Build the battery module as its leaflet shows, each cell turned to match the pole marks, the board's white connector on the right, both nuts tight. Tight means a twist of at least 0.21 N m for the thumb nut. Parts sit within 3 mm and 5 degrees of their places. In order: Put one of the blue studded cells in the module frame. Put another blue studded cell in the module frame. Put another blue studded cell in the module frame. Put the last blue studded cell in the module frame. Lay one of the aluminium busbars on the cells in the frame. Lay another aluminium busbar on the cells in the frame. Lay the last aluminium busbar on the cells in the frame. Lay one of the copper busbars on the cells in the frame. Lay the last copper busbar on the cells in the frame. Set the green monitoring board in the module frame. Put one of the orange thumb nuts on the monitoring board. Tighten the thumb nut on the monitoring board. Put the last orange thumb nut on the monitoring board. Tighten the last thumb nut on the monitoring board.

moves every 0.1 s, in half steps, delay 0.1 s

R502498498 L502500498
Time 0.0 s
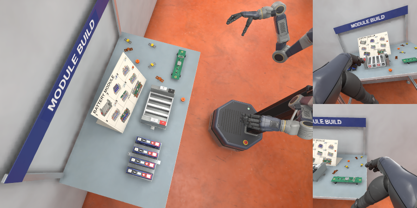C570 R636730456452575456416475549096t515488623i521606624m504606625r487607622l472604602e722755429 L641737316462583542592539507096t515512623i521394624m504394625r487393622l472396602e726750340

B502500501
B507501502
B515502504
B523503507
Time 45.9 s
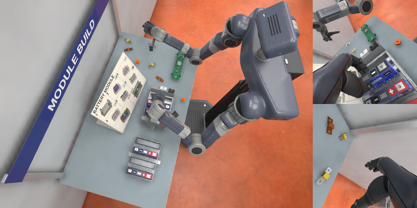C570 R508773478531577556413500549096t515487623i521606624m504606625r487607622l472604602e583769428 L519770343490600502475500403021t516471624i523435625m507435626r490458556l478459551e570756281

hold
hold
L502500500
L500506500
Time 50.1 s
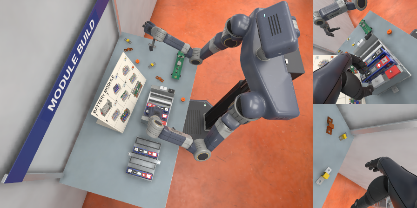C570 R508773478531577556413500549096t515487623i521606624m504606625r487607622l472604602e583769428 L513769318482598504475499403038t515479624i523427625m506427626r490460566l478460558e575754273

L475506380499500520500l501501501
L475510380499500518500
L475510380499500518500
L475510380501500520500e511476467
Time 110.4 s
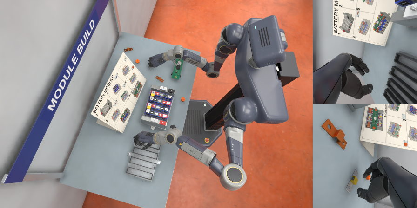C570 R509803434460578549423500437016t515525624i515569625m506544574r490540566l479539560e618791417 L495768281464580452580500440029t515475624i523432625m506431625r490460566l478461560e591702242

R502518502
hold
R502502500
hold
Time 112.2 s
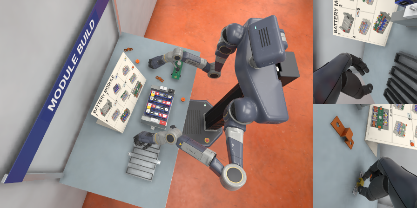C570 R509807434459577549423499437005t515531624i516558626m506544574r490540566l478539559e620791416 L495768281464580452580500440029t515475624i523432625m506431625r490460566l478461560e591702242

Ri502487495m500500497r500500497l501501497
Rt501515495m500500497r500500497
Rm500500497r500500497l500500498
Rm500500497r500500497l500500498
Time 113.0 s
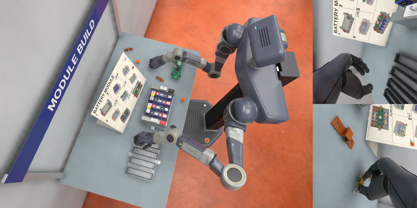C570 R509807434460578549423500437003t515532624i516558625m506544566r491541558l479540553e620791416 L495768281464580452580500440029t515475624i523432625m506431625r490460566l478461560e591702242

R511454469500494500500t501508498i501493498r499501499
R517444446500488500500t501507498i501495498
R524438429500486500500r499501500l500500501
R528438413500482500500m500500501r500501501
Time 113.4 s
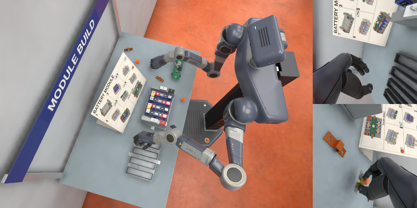C570 R511798427457577547426500433004t515532624i516559625m506544564r490542556l478541551e618791417 L495768281464580452580500440029t515475624i523432625m506431625r490460566l478461560e591702242

R530440406500480500500t501508498i501492498
R530440404500480500500t501509497i501490497r500501500
R530440404498480500500t501511497i502489497m500501499r500501499l500501499
R530442404498480500500t501509497i502491497
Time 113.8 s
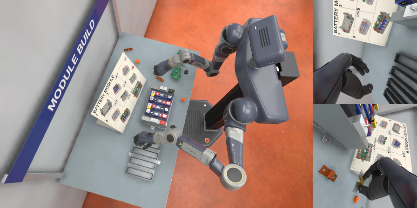C570 R517784406451577540436500423004t515533624i516559625m506544564r490543557l478541552e614792419 L495768281464580452580500440029t515475624i523432625m506431625r490460566l478461560e591702242

R530446404500480500500t501510497i502489497r500500499
R531452400500480498500t501509497i501491497m500500499
R533462398498478498500t500506498i500494498
R533476396498478500500i501493498m500500501
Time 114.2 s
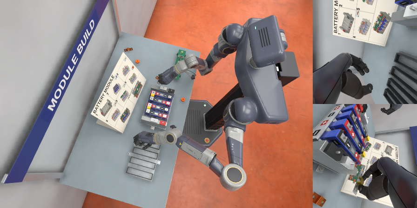C570 R523773383446577532449500414004t515533624i516559626m506545563r490543556l478542551e600790420 L494768281464580452580500440029t515475624i523432625m506431625r490460566l478461560e591702242

R534490392500478500500t501506499i501494498r500500501l501499501
R534500392500478500500
R533508400498478500500t501507498i500493498
R525518419498482500500t501509498i501492498
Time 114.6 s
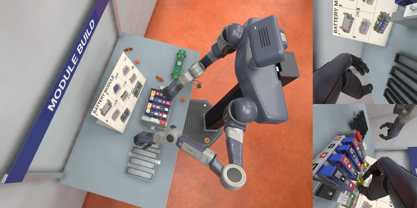C570 R530770359441577523464500407005t515532624i516559625m506545564r490543557l478541552e588787415 L495768281464580452580500440029t515475624i523432625m506431625r490460566l478461560e591702242

R520526440498486500500t501510497i501490497r500500499l500501499
R513524468t501508498i502491497m500500499
R506520487500496500500t501507498i501492498
Rt501506498i501493498m500499500
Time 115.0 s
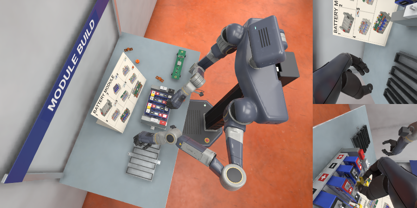C570 R534775344439578517473500404004t515533624i516559626m507545563r490543557l478542551e588787413 L495768281464580452580500440029t515475624i523432625m506431625r490460566l478461560e591702242

R502502502498498502500m500499501r500500501l501499501
hold
Rm500500501
hold
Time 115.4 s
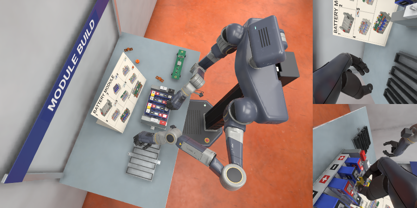C570 R534776344439578516475499403004t516532624i516559626m507544564r490543557l479541552e589787414 L494768281464580452580500440029t515475624i523432625m506431625r490460566l478461560e591702242

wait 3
R503500505
hold
R502498502
hold
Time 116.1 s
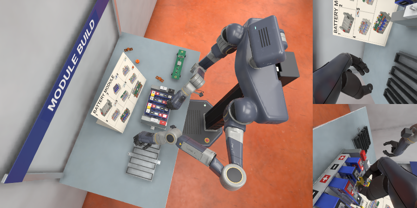C570 R534776344439578516475499403004t516532624i516559626m507544564r490543557l479541552e590788414 L495768281464580452580500440029t515475624i523432625m506431625r490460566l478461560e591702242

R502500500500500498500
R500504500
R500508500500502498500
R502514502
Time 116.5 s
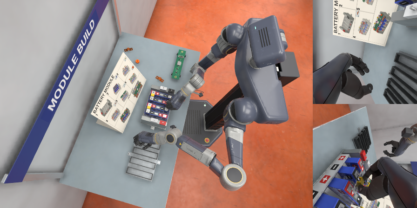C570 R534777344440578516474500403004t516532624i516559626m507544564r490543557l479541552e589787414 L494768281464580452580500440029t515475624i523432625m506431625r490460566l478461560e591702242

R502516502
R502514502
R502508502
hold
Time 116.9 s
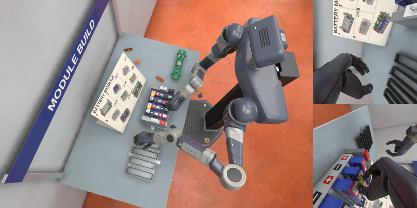C570 R534780344440578516474500403004t515532624i516559626m507544564r490543557l479541552e592788415 L495768281464580452580500440029t515475624i523432625m506431625r490460566l478461560e591702242

hold
hold
Rt500503499i501497499
Rt499500500i500499500
Rt500499500i500501500
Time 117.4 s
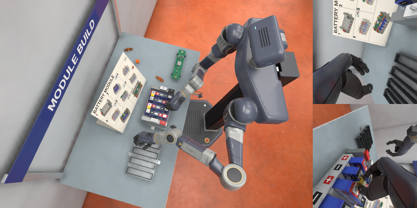C570 R534780344440578516474500403005t515532624i516560626m507544564r490543557l479541552e592788415 L494768281464580452580500440029t515475624i523432625m506431625r490460566l478461560e591702242

Rt500497500i499503500
Rt500496500i499504500
Rt500495500i499504500
Ri500504500
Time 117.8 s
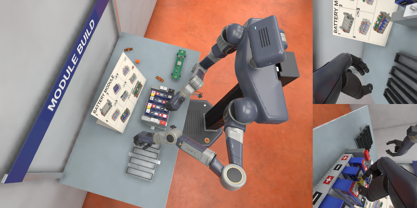C570 R534780344440578516474500403008t515530624i515562626m507544565r490543557l479541552e592788415 L494768281464580452580500440029t515475624i523432625m506431625r490460566l478461560e591702242

Rt501495501
Ri500504500
R504500501t502496500
Rt502496500
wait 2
Ri499503501
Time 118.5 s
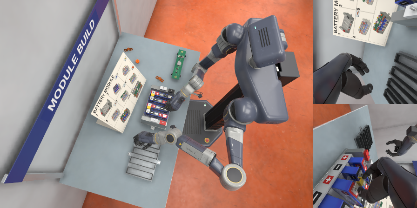C570 R534780344440578516474500404013t514527623i515565625m507544565r490543557l479541552e592788415 L494768281464580452580500440029t515475624i523432625m506431625r490460566l478461560e591702242

Rt503497501
R504496501
R504484503
R502468502t503498501e465488492
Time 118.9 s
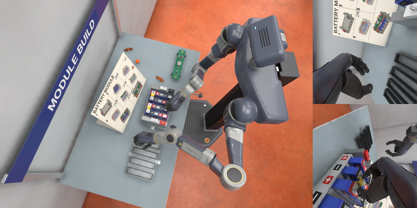C570 R534779344440578516474500403016t516525624i515567626m507544565r490543557l479541552e591788414 L495768281464580452580500440029t515475624i523432625m506431625r490460566l478461560e591702242

R500450502t500502500m500500502r500500502l500499502
R502448502t498504500i500499500m500501504r500498504
R502460502m500500504r500500504l500499505
R504476501m500500504r499501503
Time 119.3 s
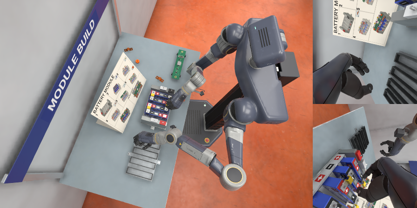C570 R534770344440578516474500403014t516526624i515567626m507545567r490541560l478540554e583785412 L494768281464580452580500440029t515475624i523432625m506431625r490460566l478461560e591702242

R504488503i500499499r500500503l500499504
R502496502m500500502l500500502
Rm499500502
Rm499500502r500499501l501500501
Rm500500502r500499501
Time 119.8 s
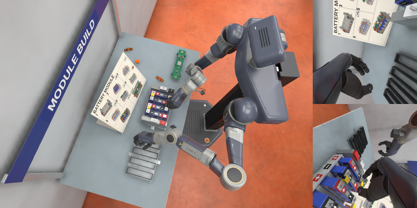C570 R534768344440578516474500403013t515527624i515566625m506544571r490541564l478539559e580783410 L495768281464580452580500440029t515475624i523432625m506431625r490460566l478461560e591702242

R502500502m500500502r500499501
Rr500499501
Rm500500502e509494506 L502500502e496500499
R502500502e515490509 Le494498499
Re520488511 Le494500497
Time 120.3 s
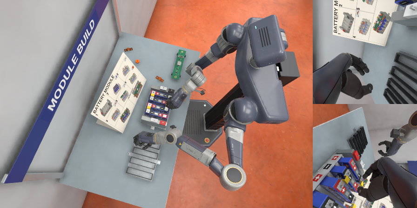C570 R534768344440578516474500403012t515527624i515567625m506544574r490540566l479539559e581783410 L494768281464580452580500440029t515475624i523432625m506431625r490460566l478461560e590702241

Re524486512 L504500503e494500497
Re528480513 Le494498497
Re532478515 Le494500497
Re536474516 Le494500499
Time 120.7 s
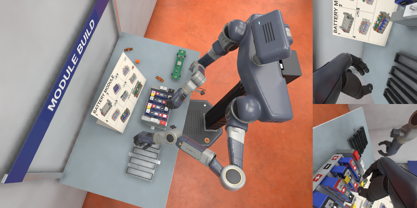C570 R534768344440579516474500403012t515527624i515567625m506544574r490540566l479539559e586780413 L495769281464580452580500440029t515475624i523432625m506431625r490460566l478461560e590701241

Re538472514 Le496498499
Re538470514 Le496498499
Re537468512 Le498498502
Re535468512 Le498498502
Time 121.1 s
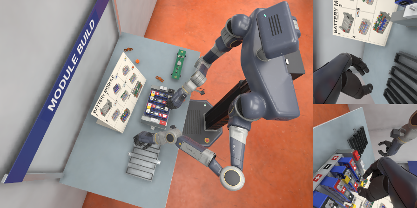C570 R534768344440579516474500403012t515527624i515567625m506544574r490540566l479539559e596772417 L495769281464580452580500441029t515475624i523432625m506431625r490460566l478461560e589701241

Re533468509 Le498496502
Re529470509 Le499496504
Re525472506 Le499496504
Re521474506 Le499496504
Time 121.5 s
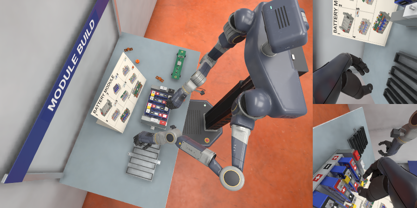C570 R534768344440578516474500403012t515527624i515567625m506544574r490540566l479539559e601766418 L495769281464580452580500441029t515475624i523432625m506431625r490460566l478461560e589700241

Re515478505 L502496502e499496504
R504498503e510484502 Le500498502
R504496503e506490501
Re502494500
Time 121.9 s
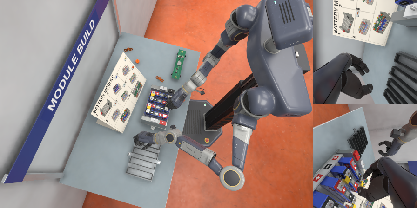C570 R534768344440579516474500403012t515527624i515567625m506544574r490540566l479539559e605762419 L494769281464580452580500440029t515475624i523432625m506431625r490460566l478461560e589699242

R502498502
hold
hold
R493496515500502500500t499498500i500502500 L508496489500498500500
R485494530500506500500 L515496472500494500500
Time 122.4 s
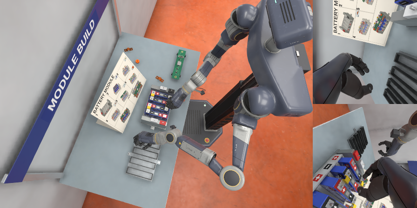C570 R534768344440578516474500403012t515527624i515567625m506544574r490540566l479539559e606761420 L494769281464580452580500440029t515475624i523432625m506431625r490460566l478461560e589699242

R473492552500512500500t500498500 L523496447500490500500
R462490573500518500500 L530496428500486500500
R451488587500522502500 L533496420500484500500
R446486596500524502500 L531496422498484500500
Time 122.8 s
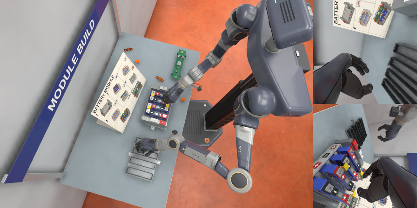C570 R528767355442579521466500406015t515525625i515568625m506544575r490540566l479539559e609761420 L499768269468580450584500446029t515475624i523432625m506431625r490460566l478461560e597698239

R443486600502524502500 L524498441498488500500
R441488600502524500500 L516498464500492500500
R441488602500524500500 L509498483
R443486602500526502500 L503498496500498500500
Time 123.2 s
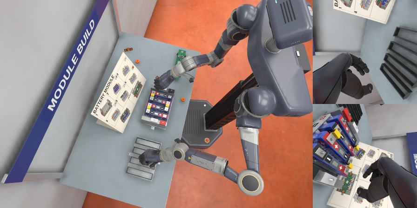C570 R515764377446578532449500414016t515525625i515568625m506544575r490540566l479539559e609761420 L504768256473580447589500455029t515475624i523432625m506431625r490460566l478461560e605696238

R445486600502526502500
R443486600502524502500
R443488600502524500500
R443486600502524500500
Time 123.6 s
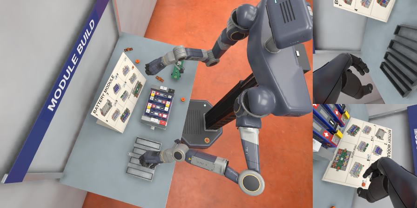C570 R502761399453577542434500425016t515525625i515568625m506544575r490540566l479539559e603760421 L504768255473580446589500455029t515475624i523432625m506431625r490460566l478461560e606696238

R443488598502524502500
R443494598500524502500
R446506596500524502500
R449522591502522502500
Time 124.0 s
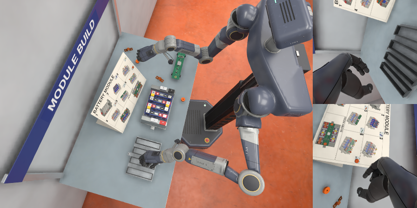C570 R489759421461577550421500439016t515525625i515568625m506544575r490540566l479539559e593758425 L504768255473580447589500455029t515475624i523432625m506431625r490460566l478461560e606696238

R453544586502520502500
R457562578502520502500
R459574574502518502500
R460582570502516502500
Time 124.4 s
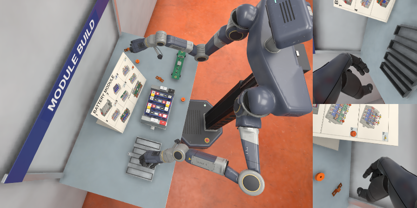C570 R478768441470576557412500453016t515525625i515568625m506544575r490540566l479539559e587756427 L504768255473580447589500455029t515475624i523432625m506431625r490460566l478461560e606696238

R460582572502518502500
R460580570500518500500
R463574563500514500500
R469566556502512502500
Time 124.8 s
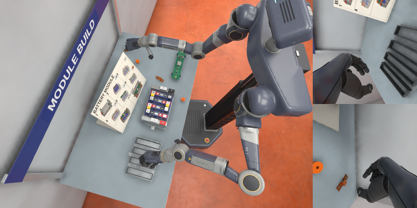C570 R469786457478576561406501465016t515525625i515568625m506544575r490540566l479539559e581753430 L504768255473580446589500455029t515475624i523432625m506431625r490460566l478461560e606696238

R477548541502510502500
R486530524500506502500 L504498501
R496514510
hold
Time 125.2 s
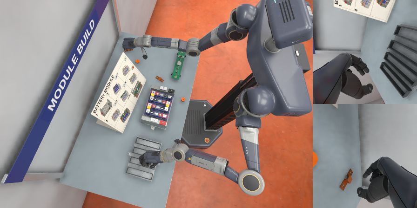C570 R463797466483576563404500473016t515525625i515568625m506544575r490540566l479539559e573748431 L504768255473580446589500455029t515475624i523432625m506431625r490460566l478461560e606696238

hold
hold
hold
hold
L502498502
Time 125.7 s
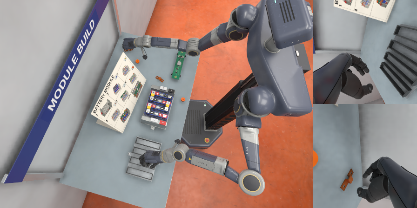C570 R463798466482576563404500473016t515525625i515568625m506544575r490540566l479539559e573748432 L504768255473580446589500455029t515475624i523432625m506431625r490460566l478461560e606696238

L501500504
hold
L502498502
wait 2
R502512502
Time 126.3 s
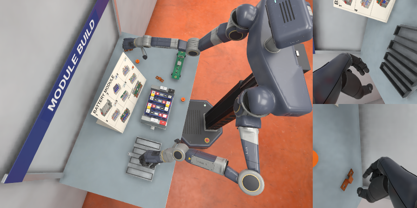C570 R463798466482576563404500473016t515525625i515568625m506544575r490540566l479539559e573748432 L504768255473580446589500455029t515475624i523432625m506431625r490460566l478461560e606696238

R502528502502500500500
R502538502
R500540502
R500530502
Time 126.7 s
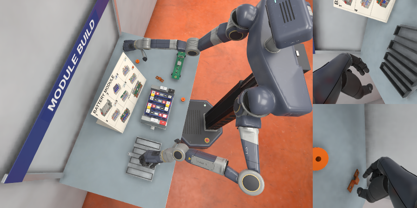C570 R463805467482575563404500473016t515525625i515568625m506544575r490540566l479539559e571747431 L504768255473580446589500455029t515475624i523432625m506431625r490460566l478461560e606696238

R504516501
R504506501
hold
hold
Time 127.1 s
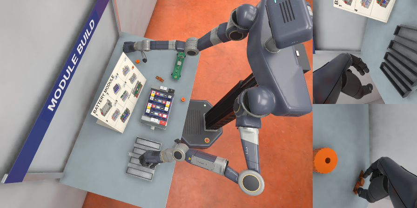C570 R463807467482575564404500473016t514525624i515569625m506544575r490540566l479539559e571747431 L504768255473580446589500455029t515475624i523432625m506431625r490460566l478461560e606696238

hold
Rt501505500i500496500
Rt501506500
Ri500495500
Rt501505500i501494500
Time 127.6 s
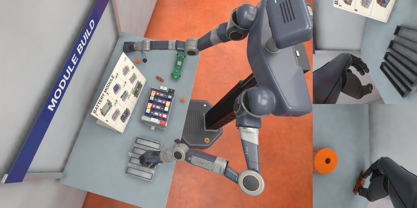C570 R463807467482575564404500472011t514529624i515567625m506544575r490540566l479539559e571746431 L504768255473580447589500455029t515475624i523432625m506431625r490460566l478461560e606696238

Rt501505500i501494500
Rt501502500i501493500
Rt501500500i501493500
Ri501492499
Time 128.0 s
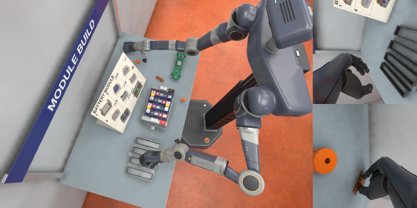C570 R463807466482575564404500472006t515531625i515562626m506544575r490540566l479539559e571747431 L504768255473580447589500455029t515475624i523432625m506431625r490460566l478461560e606696238

Ri501491499
Rt500503499i501494499
Rt501509497i502492497m500500499l500500499
Rt501515496i502487495m500500497r500500497l500500497
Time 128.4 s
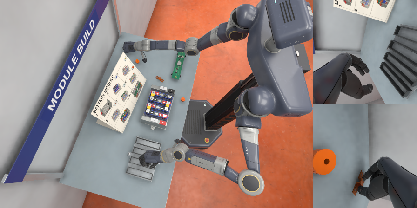C570 R463807466481575564404500472005t515530625i516558627m506544575r490540566l479539559e571746431 L504768255473580447589500455029t515475624i523432625m506431625r490460566l478461560e606696238

Rt502517495i503484494
Rt501516495m500500497r500500497l501500497
Ri503484494m500500497r500500497l501501498
Rm500500497r500500497l501501498
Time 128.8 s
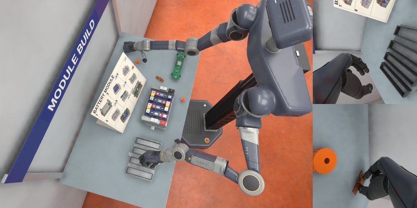C570 R463807467481575564404500472003t515532624i516558626m506544570r490540562l479539556e571747431 L504768255473580446589500455029t515475624i523432625m506431625r490460566l478461560e606696238

Rm500500497r500500497l500500498
R506502501
R506496501m500500497r500501497l500500498
R508486499
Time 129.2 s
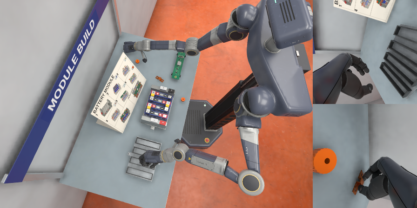C570 R463807466482575563404500473003t515532624i516558626m506544568r491540559l479540554e571747431 L504768255473580446589500455029t515475624i523432625m506431625r490460566l478461560e606696238

R519472485500498500500t501513496i502486495m500500497l500501498
R534460467500494500500t501508498i501490497m500500497r499501499
R553454446500490500500i501491497r499502499l500501499
R567452428500488500500t501510498i501490497l500501500
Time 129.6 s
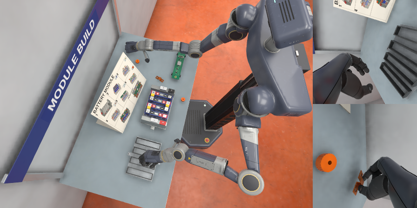C570 R468801461480575563405500470004t515532624i516558626m507544564r490541557l479541551e578751430 L504768256473580446589500455029t515475624i523432625m506431625r490460566l478461560e606696238

R574452417500486500500t502511497i502488496m500501499l500501500
R575452413500484500500t502513496i502487495
R573454413500482500500t502514496i503485495
R572454410500482498500t502516495i503484494r500501499
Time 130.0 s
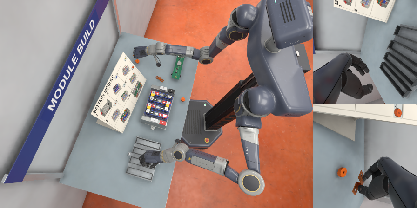C570 R486789440471575560410499457004t515532625i516558626m507545563r490542556l478542551e600760423 L504768255473580446589500455029t515475624i523432625m506431625r490460566l478461560e606696238

R572454408500484498500
R570454408500484500500
R568462406500482500500
R567470402500480498500
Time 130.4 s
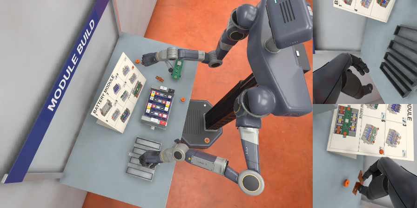C570 R499780422464575556415499447004t515532625i517558626m507545563r490543556l478542551e610761420 L504768255473580446589500455029t515475624i523432625m506431625r490460566l478461560e606696238

R565478399500480498500
R564482397500478500500
R562484395500478500500
R558484392498478500500t501513496i501487495
